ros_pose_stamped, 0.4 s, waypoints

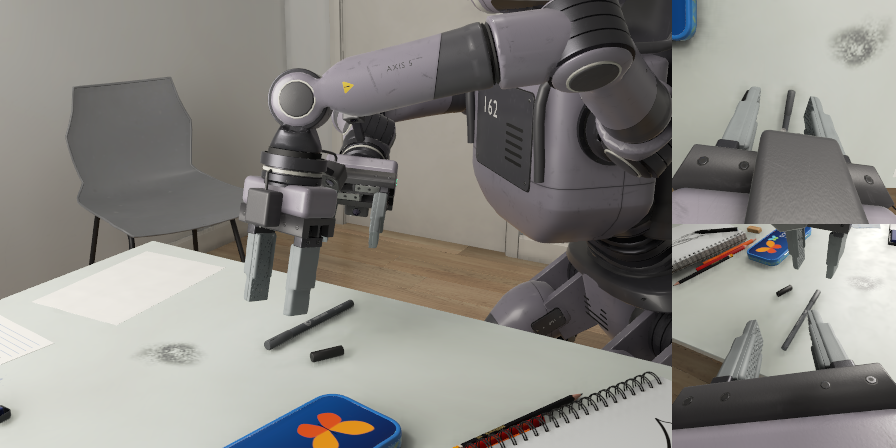R 455 276 90, 33 86 -40, 94 -31 11, 50. L 561 401 66, 19 15 -97, 61 -79 -1, 50. Camera 639 1170 399, -17 -93 -31, -98 19 -2
right_pose: {position: {x: 0.4549, y: 0.2756, z: 0.0900}, orientation: {x: -0.658, y: -0.514, z: -0.470, w: 0.285}}
right_gripper: {position: 0.0500}
left_pose: {position: {x: 0.5614, y: 0.4011, z: 0.0662}, orientation: {x: -0.940, y: -0.318, z: -0.114, w: 0.041}}
left_gripper: {position: 0.0500}

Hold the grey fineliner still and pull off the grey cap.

right_pose: {position: {x: 0.4649, y: 0.3062, z: 0.0520}, orientation: {x: -0.672, y: -0.451, z: -0.482, w: 0.338}}
left_pose: {position: {x: 0.5650, y: 0.3882, z: 0.0482}, orientation: {x: -0.936, y: -0.330, z: -0.118, w: 0.039}}
